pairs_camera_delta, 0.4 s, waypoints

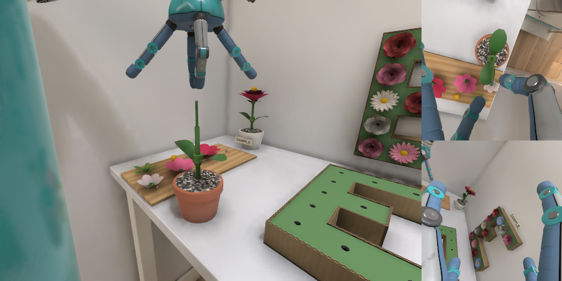R 401 -227 -75, -28 -22 94, 96 -2 28, 126, tips 0 -73 123, 72 0 123, 0 72 123, -72 0 123. L -23 -95 293, 0 96 30, 24 29 -93, 28, tips 0 21 123, 95 0 109, 0 -21 123, -95 0 109. Base. Head 52 17. Camera 240, 0 -96 -30

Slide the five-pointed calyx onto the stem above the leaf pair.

R: position x=+0 y=+0 z=+0 | L: position x=-10 y=-3 z=+10 rotation rx=+1.9 ry=-3.6 rz=+0.0 grip=+11 thumb thumb_x=+0 thumb_y=+6 thumb_z=+0 index index_x=+2 index_y=+0 index_z=-2 middle middle_x=+0 middle_y=-6 middle_z=+0 ring ring_x=-2 ring_y=+0 ring_z=-2 | base forward=+0 left=+0 turn_left=+0.0
